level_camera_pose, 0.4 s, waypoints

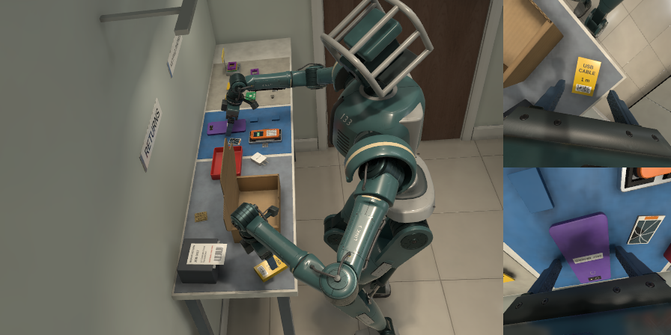R -264 1269 1548, -33 95 0, -1 0 -100, 100. L -121 1199 842, 15 99 8, 51 0 -86, 79. Base. Camera 1285, -9 70 71, 99 13 0
R434817637467595500499500400100 L470800461515599508551500414079 B500500500

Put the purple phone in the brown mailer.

R434818637467594500499500400060 L470800460
